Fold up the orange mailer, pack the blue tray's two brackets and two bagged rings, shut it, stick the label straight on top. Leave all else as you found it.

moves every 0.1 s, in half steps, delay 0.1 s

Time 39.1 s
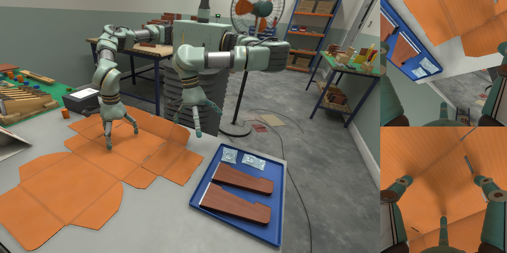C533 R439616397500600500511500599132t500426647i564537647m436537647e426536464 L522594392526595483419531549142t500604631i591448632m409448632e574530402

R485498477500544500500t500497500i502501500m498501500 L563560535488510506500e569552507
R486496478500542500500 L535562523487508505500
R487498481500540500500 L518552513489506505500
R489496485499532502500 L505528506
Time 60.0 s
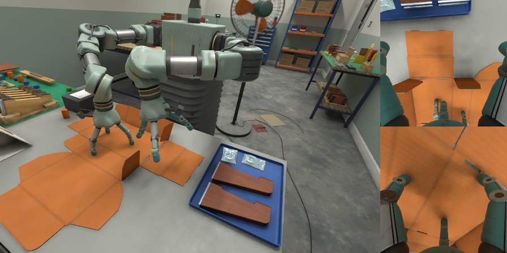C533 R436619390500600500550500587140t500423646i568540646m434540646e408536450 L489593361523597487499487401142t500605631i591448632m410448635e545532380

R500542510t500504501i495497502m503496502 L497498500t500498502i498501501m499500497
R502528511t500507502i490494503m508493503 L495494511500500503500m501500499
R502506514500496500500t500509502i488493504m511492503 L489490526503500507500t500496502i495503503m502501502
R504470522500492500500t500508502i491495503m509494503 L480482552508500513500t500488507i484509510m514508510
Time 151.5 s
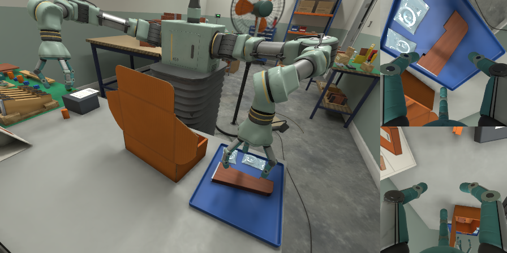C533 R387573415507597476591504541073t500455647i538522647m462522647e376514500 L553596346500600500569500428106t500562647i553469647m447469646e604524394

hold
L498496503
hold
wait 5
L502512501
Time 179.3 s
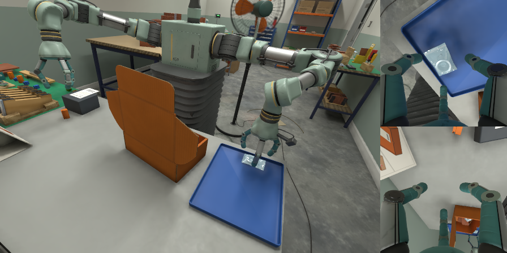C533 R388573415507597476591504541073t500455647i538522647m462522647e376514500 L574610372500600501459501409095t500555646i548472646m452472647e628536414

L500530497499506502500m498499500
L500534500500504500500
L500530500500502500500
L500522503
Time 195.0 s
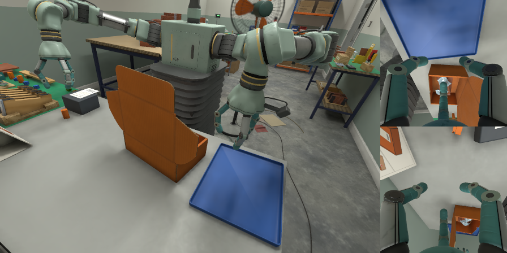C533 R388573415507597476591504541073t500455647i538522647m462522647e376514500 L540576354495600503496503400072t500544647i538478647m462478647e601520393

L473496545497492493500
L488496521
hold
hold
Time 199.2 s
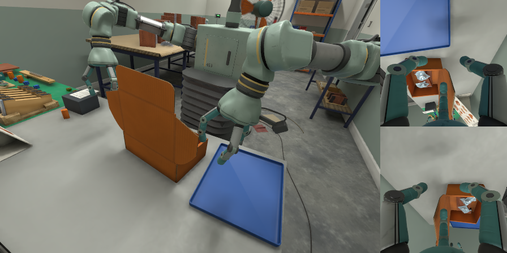C533 R435573403503597474596504528073t500455647i538522647m462522647e423513490 L526573335475597497498496400073t500545647i539478647m462478647e610522356

R570498450501502498500 L430496556499496502500
R563496457501510496500 L440496550502490501500
R556496464499518494500 L450496543504482501500
R543494477500528493500 L467494536509472501500
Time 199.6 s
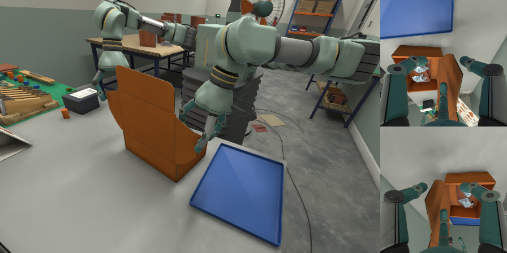C533 R447572394504597475597503525073t500455647i538522647m462522647e427512479 L513573344475597496502497400073t500545647i539478647m462478647e599521355

R534494487500536490500 L481492530510464503500
R527492500501542488500 L492492529510458503500
R527492507501544488500 L497492528510456503500
R527492510501544488500m499500500 L499494529512456501500e497498500
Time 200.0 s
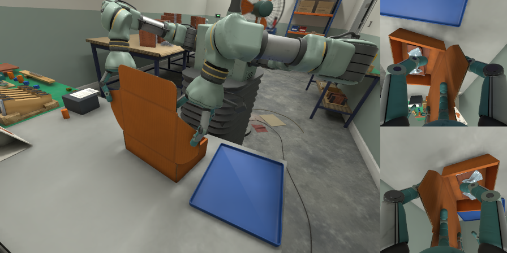C533 R453572392503597474600497503074t500454647i538522647m462523647e429512474 L510572349474597496524503403074t500546647i539478647m462478647e595521355

R527494510501544488500 L501492530512456501500m499500500
R533494506502544487500m497499500e507498487 L496492534513456502500
R536492504502544487500t500503499 L492492539513456502500m497500500
R546492498501544488500m496499500 L486494544512458501500t500496500
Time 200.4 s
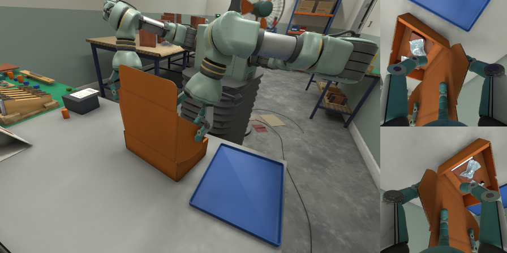C533 R458571393503597474597490476074t500452647i538522647m463523647e430512474 L509571354474597496549510414075t500548647i539478647m463477647e595521355

R552494493501540488500t500504499m496500500 L480494549509460501500
R557494486501532491500t500505500 L470494552509468501500t500498500i499501500m501501500
R557496479500522493500t500504500i496498500m504498500 L463494552506478502500t500495499i494504499m507504499
R553496474t500507499i491495498m511495498 L457496546t500492498i490505498m511506498
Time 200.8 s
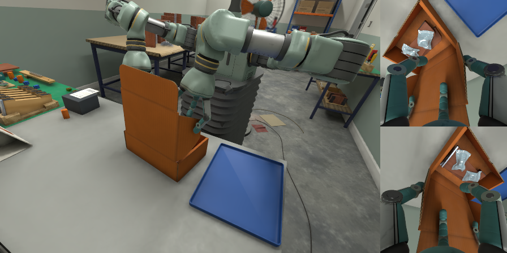C533 R467570391503597475588485454076t500452647i538522647m460522647e432511470 L505570362474597496568515428075t500549647i538478647m462478647e591521355

R545496471t500512498i486492497m516492497 L459496537t500496499i502499500m498499500
R532494479t500503500i504502500m497503500 L468494524t500497500
R517490490 L482488514
R496480509t500498501 L510480500i503498500
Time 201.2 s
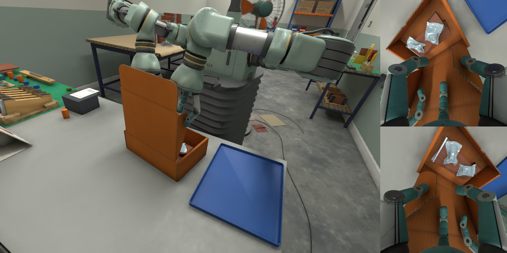C533 R474570386504597474586484452063t500456646i532519646m468519646e436511463 L499570368474597496570516430073t500547647i537479646m463479646e583521356

R479470526500500500500 L530470489500498500500t500496500
R472460536 L543460484500500500500
R474454540499496502500t500502500 L544454487500504500500t500497500
R481452540499492502500 L542452493498508499500
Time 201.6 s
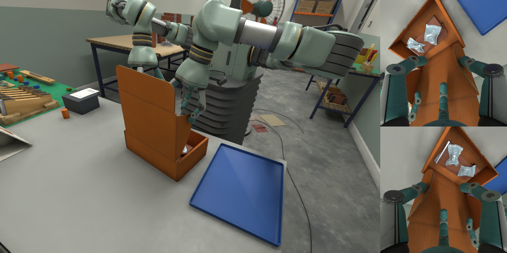C533 R471565390504597474586484452074t500454647i538522646m462523646e435509466 L503565366474597496570516430074t500545647i539477646m461478647e586519356

R483454537500490503500 L538452495497510500500
R489462529500492503500t500502499 L528462498497510500500
R492472521500494503500t500500499 L521472498t500501500
L512486501498504499500
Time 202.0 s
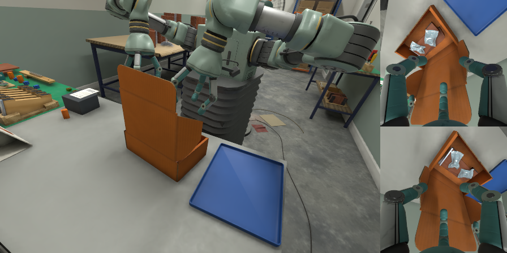C533 R468558396503597474589485457073t500456647i538522646m462523646e433504473 L510558365474596497566515426073t500543647i539477646m461478647e593514357

R497492505500498500500t500499500
Lt500501500
R500498503
hold
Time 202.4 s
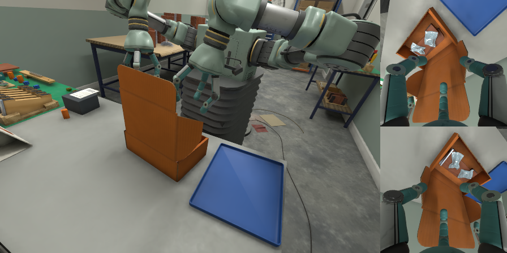C533 R467557397504597474589485458074t500455646i538522646m462523646e433503475 L510557364474597496565515425074t500545647i539477646m461478647e594514357

hold
hold
R495496504499494502500 L505496496499504502500
R486494510496488502500t500499500i502501500m498500500 L511494491498510503500t500501500i501500500m499499500
R473490517490478503500 L522490479494522508500
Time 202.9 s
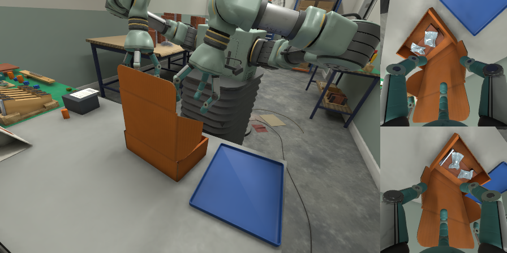C533 R467557397504596474590486459074t500455646i539522646m462523646e433504475 L511557364474596496564515424074t500545647i539477646m461478647e594514357

R463486525487468505500t500498500m498501500 L533486472492532511500t500502500i502499500m498499500
R452486530484460506500 L540484462490540515500i501499500
R449484530484458506500t500498500i502501500m498501500 L541484460490542515500t500502500i502499500m498499500
R447484526482458504500 L539484456491544516500i501499500
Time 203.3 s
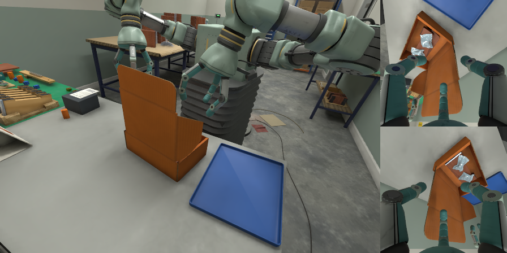C533 R460555401507594467597486479077t500453646i540523646m460523646e428505483 L516555358466594498547515413077t500547647i540477646m460477647e603515357

R447484519482458502500m498501500 L531484453493544517500t500502500i502499500m498499500
R446486503481458499500t500499500 L517486448497542518500
R444488485482458494500t500498500i502501500 L498488444502542518500t500502500i502499500m498499500
R444490465483458490500 L480490439506542519500
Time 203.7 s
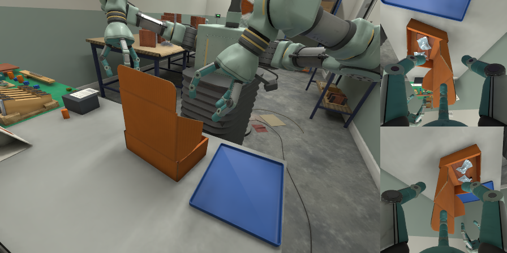C533 R451552403516590460599485507081t500452646i542524646m458524646e424510493 L521552350457590505520515403081t500549647i542476646m458476647e612519357

R443490449483458486500t500498500m498501500 L466488434509542521500t500502500m498499500
R447490443484458484500 L458490435512540521500i501499500
R456490441484460484500 L453490442512538521500
R477492442484464484500 L450492464510534517500
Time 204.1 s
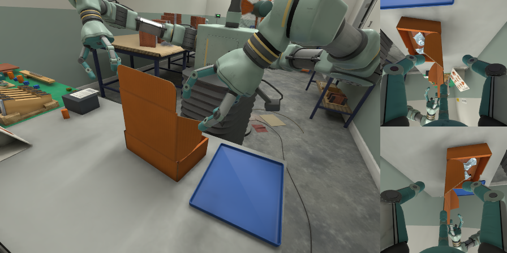C533 R441550393535584458592478533084t500450646i543525646m456525646e423516489 L514551338450583523493523403085t500550647i543475646m456475647e606521356

R502494445486470485500 L445492488508530516500
R532496449491476489500 L441494517508524513500
R551496453494480491500 L440496536507520510500
R553498464497486493500 L451498541505514506500
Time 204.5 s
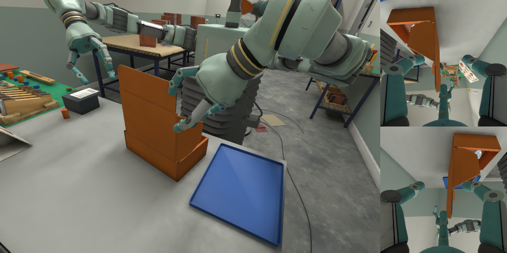C533 R443550383550577460582473551084t500450646i543525646m456525646e427519476 L504550337448577537474527407085t500551647i543475646m456475646e592522355

R542498476496492495500 L467498533505510503500
L483498520
R510496497498498499500
hold
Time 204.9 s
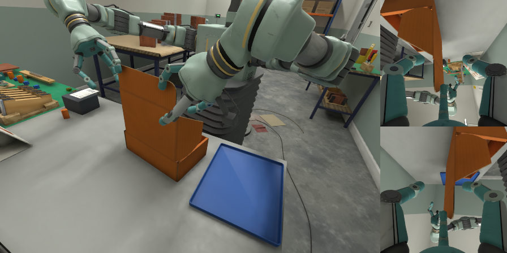C533 R449550379554575462578472555084t500450646i543525646m456525646e430520470 L498550341449575542468529410085t500551647i543475646m456475646e586523355

hold
R502498504
hold
hold
hold
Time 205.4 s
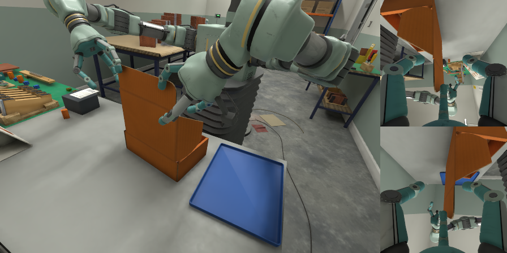C533 R449550378554575462578472556084t500450646i543525646m456525646e430520470 L498550342448575542468529410085t500551647i543475646m456475646e585523355

hold
hold
R502498504 L501498506
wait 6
R510498497500498500500 L493496510497502500500
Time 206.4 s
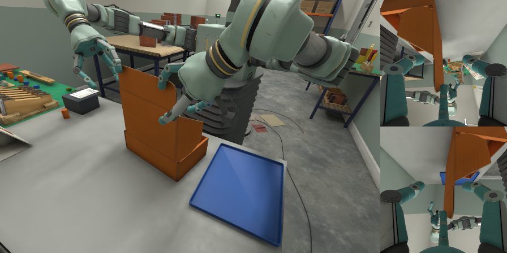C533 R449550379554575462578472556084t500450646i543525646m456525646e430520470 L498550342448575542468529410085t500551647i543475646m456475646e586523355

R518498488499494502500 L484496516497504500500
R526498481496492502500 L475496521496508502500
R528496478496490502500 L472498522498510503500
R531496480496488502500 L471498523498512503500
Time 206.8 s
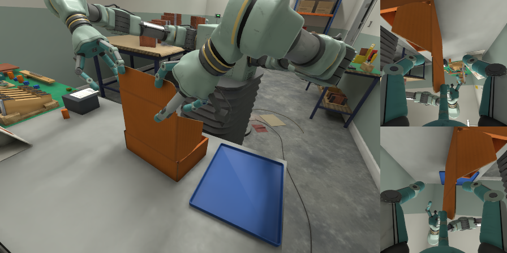C533 R452550376555575463576473559084t500450646i543525646m456525646e431519467 L495550344449575543465527410085t500551647i543475646m456475646e584523356

R532496483498486503500 L471496526498514503500
R530496489495482504500 L479496526495518504500
R528496495493476507500 L487494528492524504500
R528496505489474512500 L496496529485526507500
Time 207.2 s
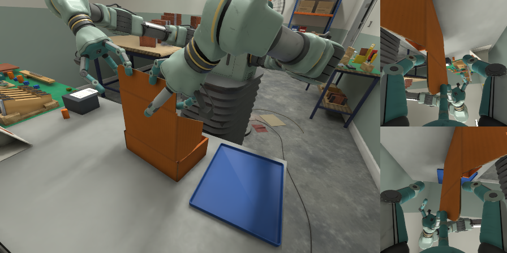C533 R457549373557575467571476566084t500450646i543525646m456525646e435519462 L490549348452575546456525414085t500551647i543475646m456475646e578522357

R528494513484474516500 L504494532480526510500
R528494523478480521500 L513496534472520515500
R527494527473486525500 L519494536467514518500
R525494530469492530500i500499501 L522494535462510522500
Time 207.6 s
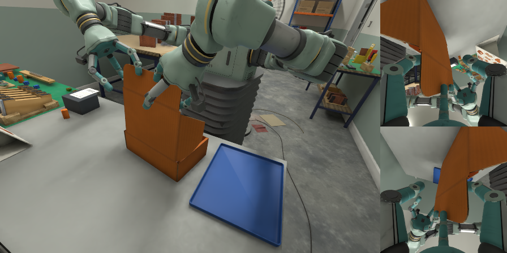C533 R462549375554577467562490578086t500450646i544526646m456525646e434518463 L491549353454578543442510419085t500551647i544474646m456476646e579522357

R525496530468494531500m500501501 L522496535461506524500m501498500
R523498529465496532500i500497501 L520498531463504525500
R522500528465496532500i499496500 L521502530461504524500i500502500m501497500
R520502527466496530500i499495500m501502500 L519502528461502524500i500503501
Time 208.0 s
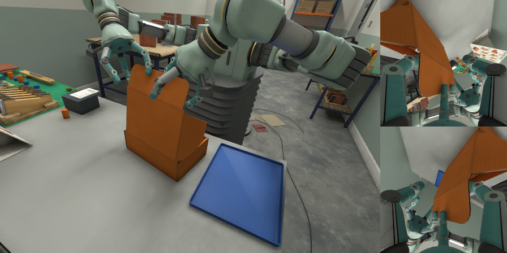C533 R466549380540578453559517579087t500450646i545529647m455524647e428518473 L494549358443578526440483422086t500551647i544472646m456477646e592524355

R519504526468498531500i499494500e483498544 L519504528459502523500i500504501m501496501
R517506527468502531500e486494544 L520506527462498522500
R519506528469504530500i499494500m502503500 L520508527463496520500i500504500m501495501
R520508531472508529500 L523512526466490517500m502495500
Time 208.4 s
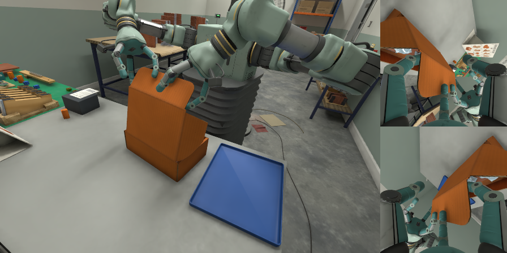C533 R469550384526574438553543573086t500449646i543527647m455524647e425517483 L498549362433574508445457429085t500551647i544474647m455477647e603526355

R520512534476514527500i500494499 L525514527467486516500m502495500
R517512534479516526500m502504500 L526516526469484512500i500503499m502495499
R514512532481516523500 L526514521473484510500i500503499e524496505
R505508528487514518500i501496500 L528510513479486505500m502495500e519494504
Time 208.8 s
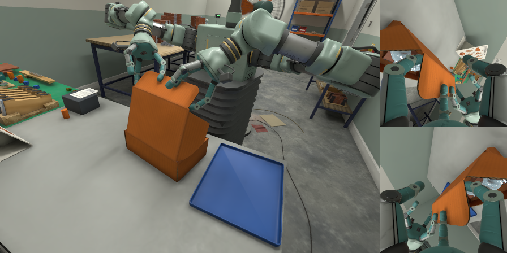C533 R472552389509566426550562561085t500449646i543525647m456525647e423516488 L502552366426566488455439435086t500551647i544475647m455475647e611528356

R493506527495510514500 L528508503486490500500m503496500
R481502523506504509500i501496500 L527504493493496493500i500502500
R474500523513498507500 L526502484497502488500i500499500m504496500
R470500521516494502500i500502500 L526502477502506484500i500498500m504496500
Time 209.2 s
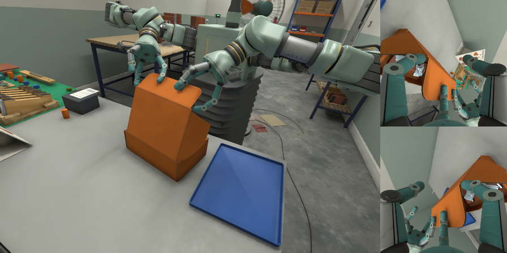C533 R470553393500565424548566557084t500449646i544521647m456526647e423515490 L506553366427565479459434437085t500551647i544477646m455474646e614527357

R472502519517492500500i500504500 L526504474506508482500m504496500
R473506513519488494500 L522508476510512483500m504496500
R477510508520482490500i500502500 L517512480514518483500i500499500
R480516503520476485500e495512507 L510518483522524484500m505495500
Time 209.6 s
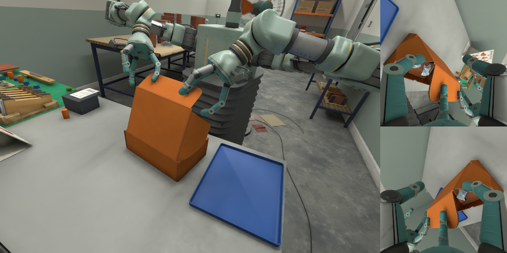C533 R465554396505573432546559566085t500450646i544525647m455525647e422514494 L510554362433572485450440437085t500551647i544475646m455475647e617526357

R484520498520472480500e496518499 L503522485526528484500
R488524496522472476500 L499524487529530484500
R489526495523474477500m503504500 L497526490530528482500
R493528495528480481500 L496528495528520478500
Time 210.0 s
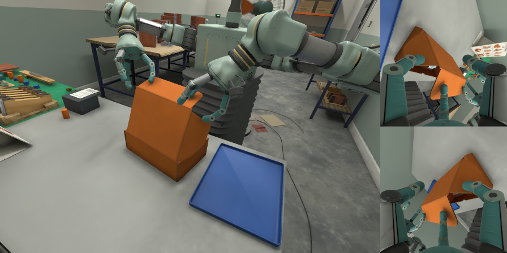C533 R462558396525579444541544580086t500450646i544525647m455525647e422517495 L511558359439579508435456438085t500551647i543475646m455476647e616527357

R500530497532488486500 L496532499524514473500m506494500
R504532498534496490500m504503500 L496532502519506470500
R507532497533502494500m504502500 L495534504516500467500
R503534495530506497500 L494534501511494471500
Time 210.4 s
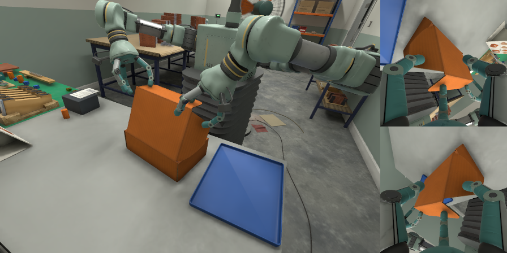C533 R462563396536585462539524589086t500449646i544525647m456527647e423518488 L511563359453585524425477438086t500551647i543475646m457472647e608527355

R500532493523508499500m503501500 L492532497508492479500m504499500
R495526489516508499500 L489526495505490486500m504499500
R497518488511510498500m502499500 L488518496507490490500m503500500
R502506487511512495500m502498500 L486504500509488491500
